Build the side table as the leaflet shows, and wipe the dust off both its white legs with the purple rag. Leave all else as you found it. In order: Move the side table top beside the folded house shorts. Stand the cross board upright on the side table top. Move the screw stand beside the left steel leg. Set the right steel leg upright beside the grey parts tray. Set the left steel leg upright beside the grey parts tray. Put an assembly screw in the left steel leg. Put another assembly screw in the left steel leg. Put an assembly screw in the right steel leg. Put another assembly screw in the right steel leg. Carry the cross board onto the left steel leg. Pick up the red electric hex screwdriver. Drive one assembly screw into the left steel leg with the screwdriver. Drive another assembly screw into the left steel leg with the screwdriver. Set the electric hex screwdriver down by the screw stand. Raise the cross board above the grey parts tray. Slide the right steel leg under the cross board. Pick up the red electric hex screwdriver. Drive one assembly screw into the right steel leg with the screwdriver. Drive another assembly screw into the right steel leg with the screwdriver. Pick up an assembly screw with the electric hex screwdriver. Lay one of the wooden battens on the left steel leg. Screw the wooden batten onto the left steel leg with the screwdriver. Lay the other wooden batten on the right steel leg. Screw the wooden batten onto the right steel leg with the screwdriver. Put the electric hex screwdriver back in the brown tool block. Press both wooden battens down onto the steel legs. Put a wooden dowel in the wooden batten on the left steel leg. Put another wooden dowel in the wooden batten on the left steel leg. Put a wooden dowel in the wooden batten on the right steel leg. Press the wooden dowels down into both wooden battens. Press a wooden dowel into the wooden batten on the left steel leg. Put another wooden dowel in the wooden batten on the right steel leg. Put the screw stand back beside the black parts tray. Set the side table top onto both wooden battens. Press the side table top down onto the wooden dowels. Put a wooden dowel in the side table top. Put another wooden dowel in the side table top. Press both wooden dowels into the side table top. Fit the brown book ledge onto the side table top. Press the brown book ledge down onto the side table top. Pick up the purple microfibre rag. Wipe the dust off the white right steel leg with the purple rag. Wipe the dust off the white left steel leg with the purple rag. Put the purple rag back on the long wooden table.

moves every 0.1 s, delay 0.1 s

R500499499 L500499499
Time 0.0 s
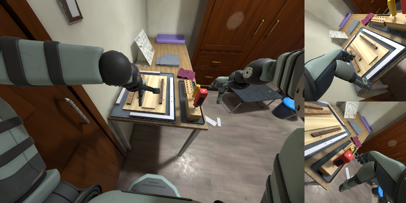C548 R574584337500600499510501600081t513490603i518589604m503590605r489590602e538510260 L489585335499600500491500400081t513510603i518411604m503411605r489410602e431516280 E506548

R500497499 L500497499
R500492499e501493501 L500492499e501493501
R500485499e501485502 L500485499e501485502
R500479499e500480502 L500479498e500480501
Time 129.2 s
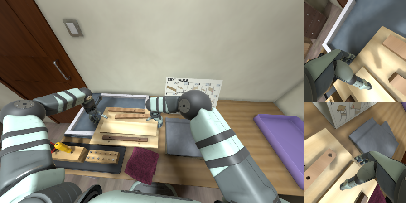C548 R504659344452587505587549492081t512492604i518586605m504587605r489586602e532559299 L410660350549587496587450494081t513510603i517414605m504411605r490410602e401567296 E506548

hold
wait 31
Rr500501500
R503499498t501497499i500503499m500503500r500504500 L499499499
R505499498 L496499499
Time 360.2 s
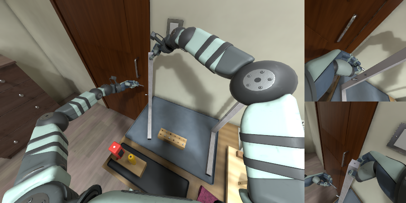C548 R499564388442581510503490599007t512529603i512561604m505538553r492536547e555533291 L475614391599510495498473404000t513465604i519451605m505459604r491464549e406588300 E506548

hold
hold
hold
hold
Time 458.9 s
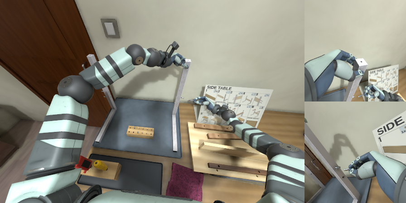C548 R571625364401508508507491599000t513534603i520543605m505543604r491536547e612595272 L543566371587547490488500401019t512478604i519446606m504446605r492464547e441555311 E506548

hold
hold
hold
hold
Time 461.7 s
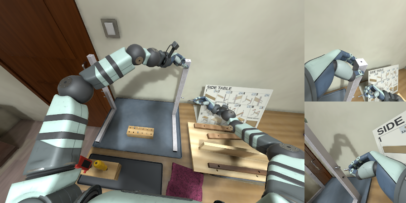C548 R571625364401508508507491599000t513534603i520543605m505543604r491536547e612595272 L543566371587547490488500401019t512478604i519446606m504446605r492464547e441555311 E506548

hold
hold
hold
hold
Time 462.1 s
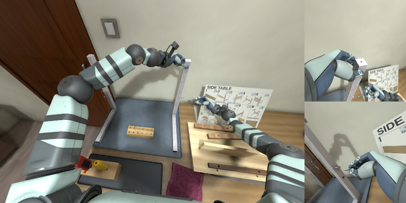C548 R571625364401508508507491599000t513534603i520543605m505543604r491536547e612595272 L543566371587547490488500401019t512478604i519446606m504446605r492464547e441555311 E506548

hold
hold
hold
hold
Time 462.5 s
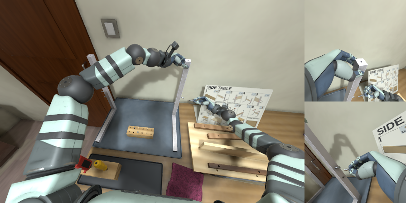C548 R571625364401508508507491599000t513534603i520543605m505543604r491536547e612595272 L543566371587547490488500401019t512478604i519446606m504446605r492464547e441555311 E506548

hold
hold
hold
hold
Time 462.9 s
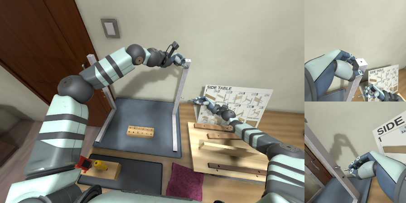C548 R571625364401508508507491599000t513534603i520543605m505543604r491536547e612595272 L543566371587547490488500401019t512478604i519446606m504446605r492464547e441555311 E506548

hold
hold
hold
hold
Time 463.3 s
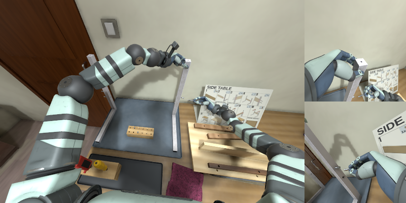C548 R571625364401508508507491599000t513534603i520543605m505543604r491536547e612595272 L543566371587547490488500401019t512478604i519446606m504446605r492464547e441555311 E506548

hold
hold
Li496528485m500524487
hold
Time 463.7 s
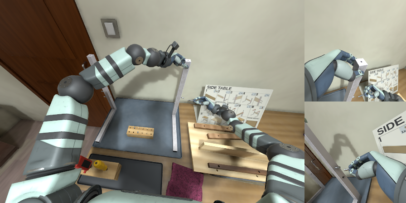C548 R571625364401508508507491599000t513534603i520543605m505543604r491536547e612595272 L543566371587547490488500401019t512478604i519446606m504446605r492464547e441555311 E506548

hold
hold
hold
hold
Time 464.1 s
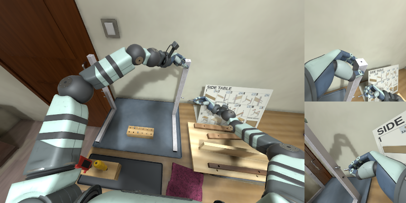C548 R571625364401508508507491599000t513534603i520543605m505543604r491536547e612595272 L543566371587547490488500401019t512478604i520446606m504446605r492464547e441555311 E506548

hold
hold
hold
hold
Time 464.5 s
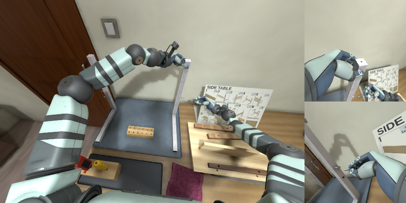C548 R571625364401508508507491599000t513534603i520543605m505543604r491536547e612595272 L543566371587547490488500401019t512478604i520446606m504446605r492464547e441555311 E506548

hold
hold
hold
hold
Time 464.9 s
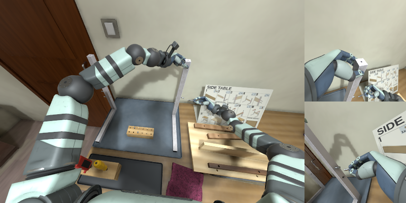C548 R571625364401508508507491599000t513534603i520543605m505543604r491536547e612595272 L543566371587547490488500401019t512478604i520446606m504446605r492464547e441555311 E506548

hold
hold
hold
hold
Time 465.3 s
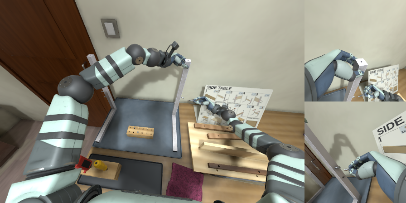C548 R571625364401508508507491599000t513534603i520543605m505543604r491536547e612595272 L543566371587547490488500401019t512478604i520446606m504446605r492464547e441555311 E506548

hold
hold
hold
hold
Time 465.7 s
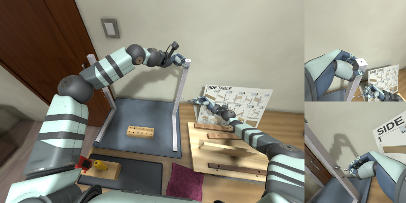C548 R571625364401508508507491599000t513534603i520543605m505543604r491536547e612595272 L543566371587547490488500401019t512478604i520446606m504446605r492464547e441555311 E506548

hold
hold
hold
hold
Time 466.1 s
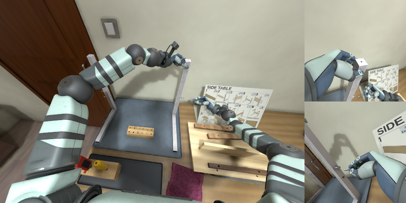C548 R571625364401508508507491599000t513534603i520543605m505543604r491536547e612595272 L543566371587547490488500401019t512478604i520446606m504446605r492464547e441555311 E506548

hold
Li495529484
hold
hold
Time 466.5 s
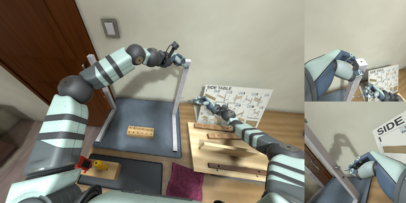C548 R571625364401508508507491599000t513534603i520543605m505543604r491536547e612595272 L543566371587547490488500401019t512478604i520446605m504446605r492464547e441555311 E506548

hold
hold
hold
hold
